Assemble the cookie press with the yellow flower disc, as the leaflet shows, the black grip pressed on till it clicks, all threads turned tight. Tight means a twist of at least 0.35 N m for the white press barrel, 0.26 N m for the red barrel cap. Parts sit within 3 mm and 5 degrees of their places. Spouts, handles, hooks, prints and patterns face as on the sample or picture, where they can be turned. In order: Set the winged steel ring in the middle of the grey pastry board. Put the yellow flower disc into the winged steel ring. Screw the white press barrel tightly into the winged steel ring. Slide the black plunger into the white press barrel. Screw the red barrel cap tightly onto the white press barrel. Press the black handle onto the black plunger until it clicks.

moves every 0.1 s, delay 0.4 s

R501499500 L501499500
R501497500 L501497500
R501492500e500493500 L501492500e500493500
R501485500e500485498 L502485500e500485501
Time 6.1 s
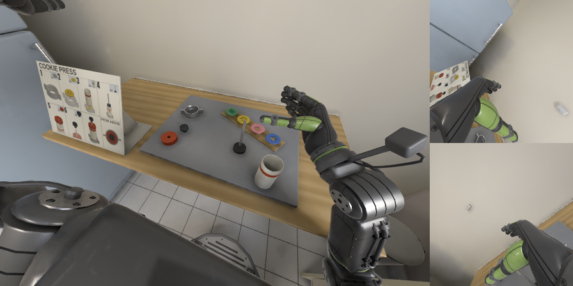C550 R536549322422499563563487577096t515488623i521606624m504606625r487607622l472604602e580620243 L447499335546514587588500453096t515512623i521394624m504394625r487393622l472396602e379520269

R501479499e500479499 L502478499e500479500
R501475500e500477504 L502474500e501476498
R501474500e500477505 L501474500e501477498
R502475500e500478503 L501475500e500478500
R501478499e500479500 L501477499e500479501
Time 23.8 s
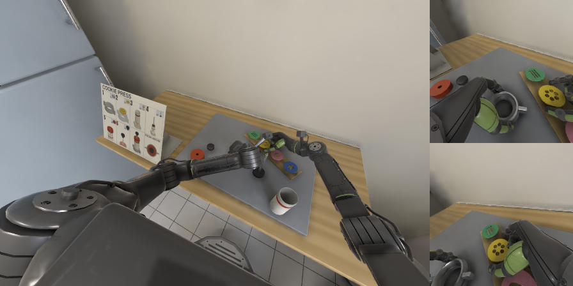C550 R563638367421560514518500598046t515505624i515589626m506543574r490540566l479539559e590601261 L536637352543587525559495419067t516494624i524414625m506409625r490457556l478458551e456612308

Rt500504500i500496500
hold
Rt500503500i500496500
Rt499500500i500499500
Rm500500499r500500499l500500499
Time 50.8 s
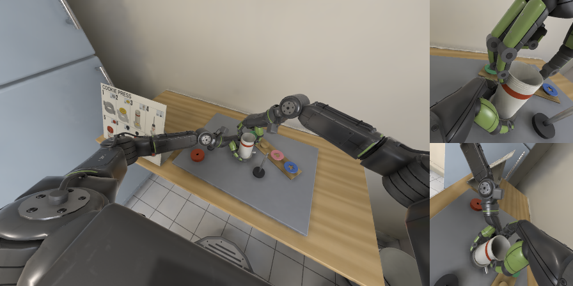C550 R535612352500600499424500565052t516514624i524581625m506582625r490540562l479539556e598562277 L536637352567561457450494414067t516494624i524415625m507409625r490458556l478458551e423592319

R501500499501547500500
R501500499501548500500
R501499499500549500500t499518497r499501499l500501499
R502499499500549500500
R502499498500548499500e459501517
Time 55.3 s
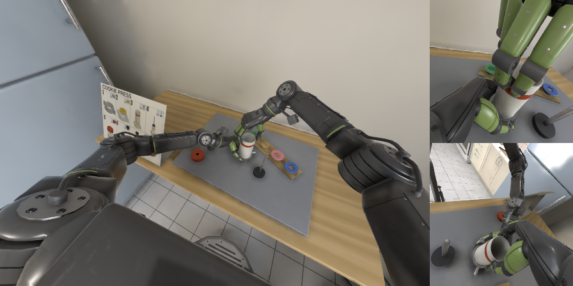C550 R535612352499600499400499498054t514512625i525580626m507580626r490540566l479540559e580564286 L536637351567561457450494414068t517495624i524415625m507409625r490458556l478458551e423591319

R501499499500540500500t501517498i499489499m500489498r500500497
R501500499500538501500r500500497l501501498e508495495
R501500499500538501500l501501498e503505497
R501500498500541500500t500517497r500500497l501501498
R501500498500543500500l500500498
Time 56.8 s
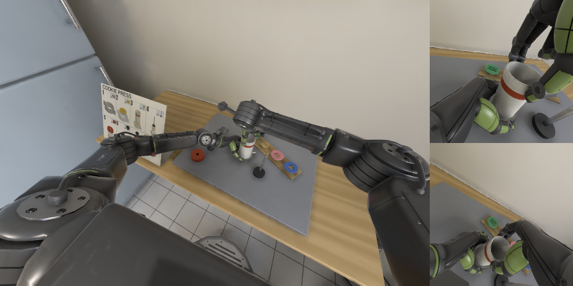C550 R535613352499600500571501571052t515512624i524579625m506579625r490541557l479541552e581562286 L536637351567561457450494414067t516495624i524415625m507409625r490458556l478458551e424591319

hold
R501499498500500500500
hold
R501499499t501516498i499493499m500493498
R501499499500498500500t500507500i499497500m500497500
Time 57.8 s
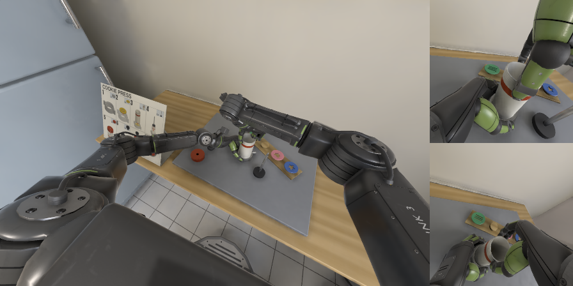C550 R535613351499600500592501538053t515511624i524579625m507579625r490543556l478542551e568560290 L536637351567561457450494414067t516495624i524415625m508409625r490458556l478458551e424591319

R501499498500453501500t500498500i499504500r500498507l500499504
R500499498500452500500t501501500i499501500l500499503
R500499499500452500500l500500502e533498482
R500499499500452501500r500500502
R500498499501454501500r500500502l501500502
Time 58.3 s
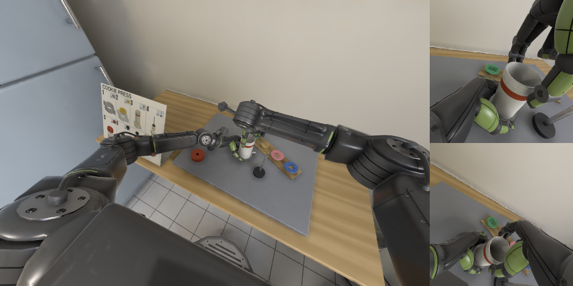C550 R535613352499600499558501582068t514504624i524588625m507587625r490541559l478540554e581559286 L536637351567561457450494414067t516495624i524415625m508409625r490458556l478458551e423591319

R500499499501457501500r500500502e515497490
R500498499500459501500r500500502l501500502
R500498500500461501500
R500498500501462501500
R500499499501461500500l500499501
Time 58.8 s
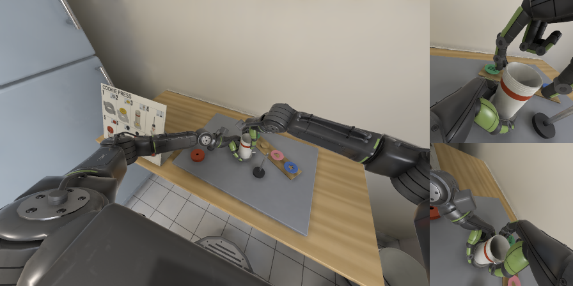C550 R535613351500600499475501597067t515505624i524588625m507588625r490541564l478540557e597558277 L536637351567561457450494414067t516495624i524415625m507409625r490458556l478458551e423591319

R500499499500461500500
R500499499500458500500
R499499498500455500500
R499499498501458500500e457497523
R499499498501466500500
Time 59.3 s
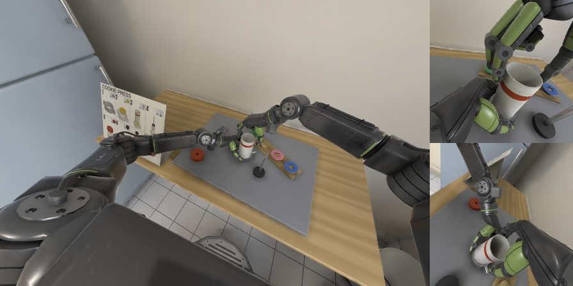C550 R535612352500600499417500556067t515506624i524588625m507588625r490541566l479539559e597561277 L536636352567561457450494414067t516495624i524415625m507409625r490458556l478458551e423591319

R501498498501479500500
R501499497500491500500
hold
hold
hold
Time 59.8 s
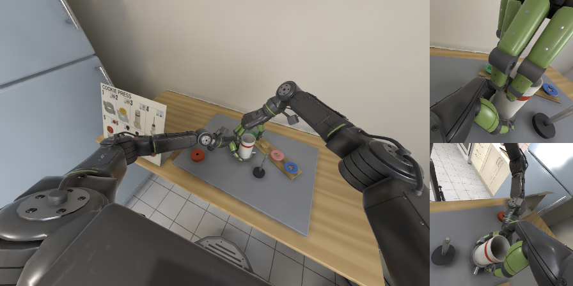C550 R534613352499600499401499489067t515506624i524588625m507588625r490541566l479539559e580563286 L536637351567561457450494414067t516495624i524415625m507409625r490458556l478458551e423591319

Rt500501500i500499500m500499500
R501499499500502499500t500512500i500488500m500488500
R501499499500505500500
R501499498501513500500t500511500i500488500m500488500
R502500498501522500500t500501500i500499500m500499500
R503500498500533500500t501509499i499498499m499497498r500500498l500501499e536502483
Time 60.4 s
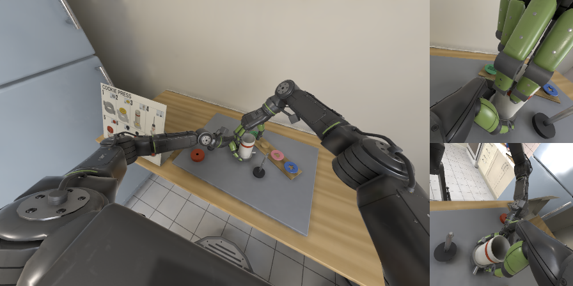C550 R535612352499600499401499485067t515506624i524588625m507588625r490541566l479539559e576562287 L536637351567561457450494414067t516495624i524415625m507409625r490458556l478458551e423591319

R503500499500542500500t502516498i499494499m499493498r500500497l501500497
R502500499500544500500t502517498i499491499m499491498
R501499499501541501500t501517498i499489499m500489498r500500497l501501497
R501499499501539501500r500500497l501500497
R501500498500538501500
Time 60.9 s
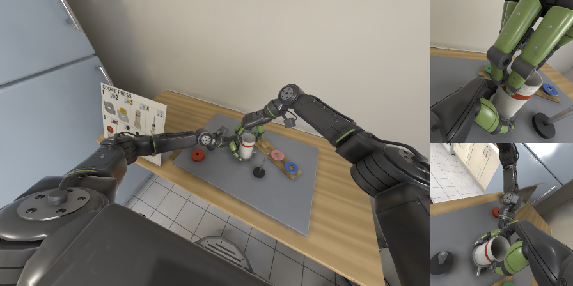C550 R535612352500600499401500516054t515512625i524581626m507582626r490541566l479539559e588564282 L536637351567561457450494414067t516495624i524415625m507409625r490458556l478458551e423591319

R501500498500537501500r500500497l500500498
R501499499500538500500
R501499499500540500500r500501497l500501498 Lt501464495m499519498
R501500499500543500500
R501500499500546500500
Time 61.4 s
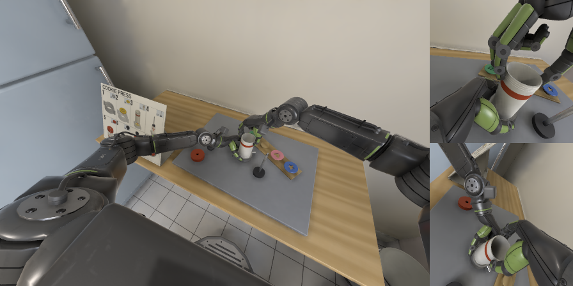C550 R535613351499600499445500583052t516514624i524581625m506581625r490540561l479539555e600556276 L536637351567561457450494414067t516495624i524415625m507409625r490458556l478458551e423591319

R501499499501548500500t499517497r499501498l500501499
R502499499501549500500e466503518
R502499499500548500500
R502499499500548500500e458503517
R501499498500544500500i499492499m500492498r500501499l500501499
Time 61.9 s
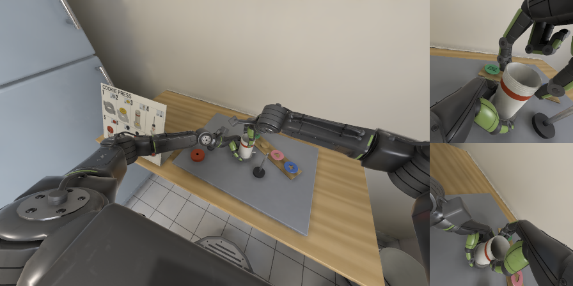C550 R535613351499600499511501599052t516513624i524581625m507580625r490541558l479540552e593555280 L536637352567561457450494414067t515495624i524415625m507409625r490458556l478458551e423591319

R501499497500535499500
R502499497500522499500
R502498498500510499500
hold
hold
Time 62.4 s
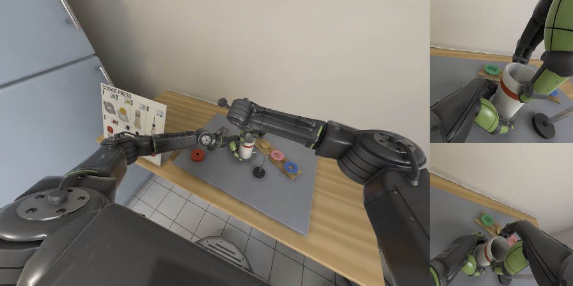C550 R535613352499600500583501556052t515512624i524579625m506579625r490542556l478541551e574557289 L536637351567561457450494414067t515495624i524415625m507409625r490458556l478458551e424591319

R501499499500498500500t500514499i499495500m500494499
R501499499500494500500t500505500i500498500m500498500
R501499498501485500500t500499500i500501500m500501500
R502499499501475500500t499497500i500503500m500503500
R502499499500464500500t499495500i500505500m500505500e533492490
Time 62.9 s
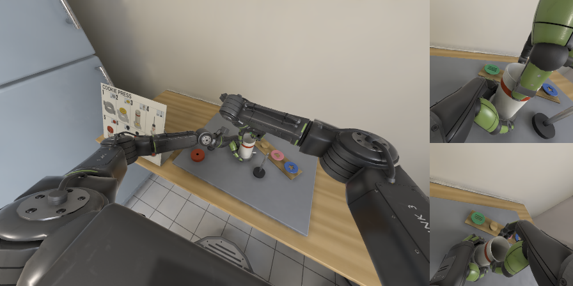C550 R535613351499600500593501537052t515512624i524579625m507579625r490543556l478542551e568559290 L536637351567561457450494414067t515495624i524415625m507409625r490458556l478458551e424591319

R501499499500456500500t499494500i500507500m500508500r500500503l500498504
R500498499500451501500m500506500r500499504l500499503 Lt503464495m498519497
R499499498500451501500t500499500r500498507l501498506e539497481
R499499498500451500500t500501500r500499504l500500503
R500499498500452500500t500502500r500501504l500500503
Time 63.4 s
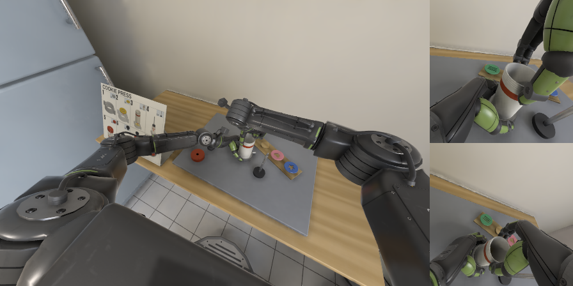C550 R536614352499600500575501566060t515508624i524582625m507582625r490543556l478542551e577557288 L536637351567561457450494414067t515495624i524415625m507409625r490458556l478458551e424591319

R500498499501455501500r500500502l500500502e520499487
R500498499501458501500r500500502e514494491
R500498499501460501500
R500498499500462501500r500500502l501500501
R500496500501463501500r500499501
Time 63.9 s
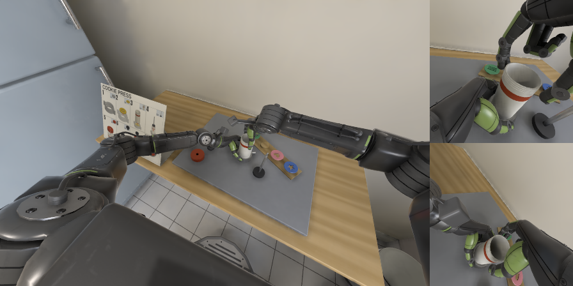C550 R535613351500600498497502600068t515505624i524587625m507588625r490541563l478540556e595556279 L536637352567561457450494414067t515495624i523415625m507409625r490458556l478458551e423591319

R499499499501462500500r500499501
R499500498500461500500r500499501l500499501
R499499498500458500500
R500500499500455500500
R500499499501458500500
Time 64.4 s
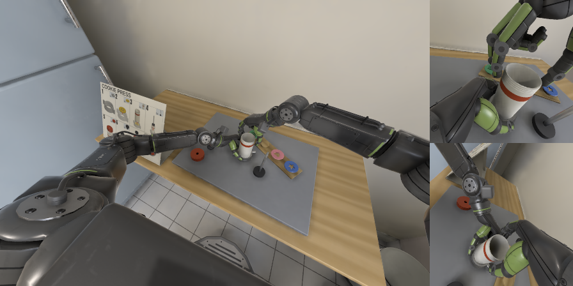C550 R535612352499600499431500572067t515506624i524587625m507588625r490541565l479540559e599556277 L536635352567561457450494414067t515495624i523416625m507410625r490458556l478458551e423590320

R499499498501466500500
R500499498501479499500
R501499498500491499500
hold
hold
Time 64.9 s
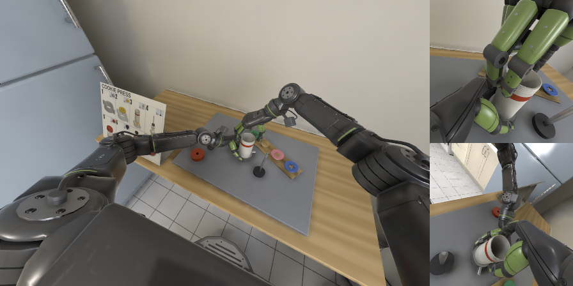C550 R535612352499600499400499504067t515506624i524588625m507588625r490540566l478539560e583563285 L536635351567561457450494414067t515495624i523416625m507410625r490458556l478458551e423590319

Rt500502500i500499500m500499500
R501499498500502500500t500512500i500488500m500488500
R500499498500505500500t500512500
R501499499501513500500t500512500i500488500m500488500
R502499499501522500500t500501500i499499500m499499500
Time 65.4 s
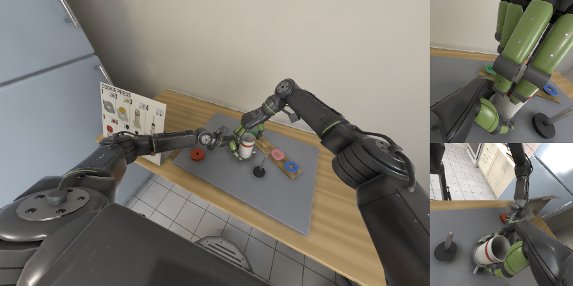C550 R535612352500600499401500484067t515506624i524588625m507588625r490540566l478539560e576562288 L536635351567561457450494414067t515495624i523416625m507410625r490458556l478458551e423590319

R503500499500533500500t501509499i499497499m499497499r500500498l501500499
R503500499500543500500t502516498i498494499m499494498r500500497l501500497e538497481
R502500499501545501500t502518498i499491499m500491498
R501499499501542501500i499489499m500489498r500500497l501500497
R501499499500540501500t500517498r500500497l501500497
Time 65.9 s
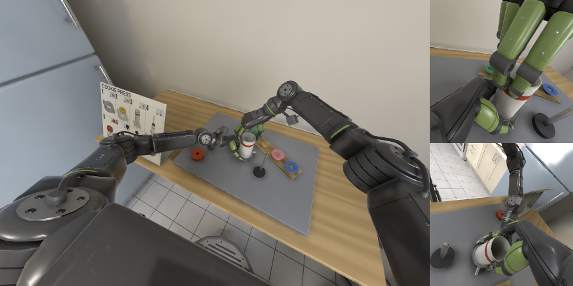C550 R535612352500600499400500503054t514512625i525580626m507581626r490540566l478539560e584563285 L536635351567560457450494414067t516495625i523416625m506410625r490458556l478458551e423590319

R501500499500538500500
R502500499500538500500r500500497l500500498e502492499
R502499499500539500500r500500497l500500498
R501500499501541500500
R501500499501544500500
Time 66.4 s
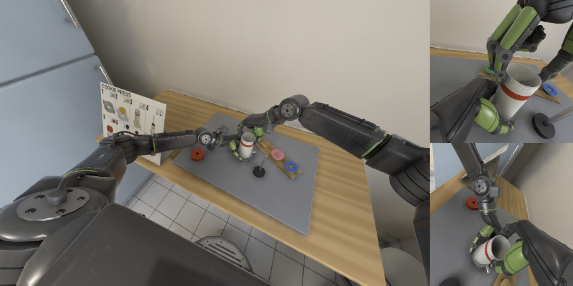C550 R535612352499600499430500571052t516514624i525581625m506581625r490540562l479539556e598559277 L536635352567561457450494414067t516495625i523416625m506410625r490458556l478458551e423590320

R502500499500547500500r500501498l500501499e477498515
R502500499500548500500
R502499499501549500500
R502499499501549500500e462504517
R502499499500548500500t500518497i498491499m500491498r499501499l500501499
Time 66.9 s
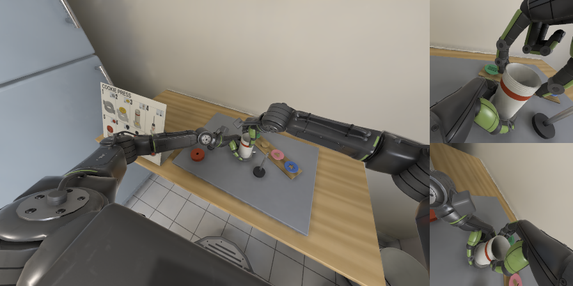C550 R535612352499600499497501600052t515514625i525581625m506581625r490539559l479539553e596556279 L536636352567561457450494414067t516495625i523415625m506410625r490458556l478458551e423591320

R501499498500542499500 Lt501464495i499518498m500518498
R501500497500533499500
R502499497500520499500m500492498r500502499l500501499
hold
R502499498
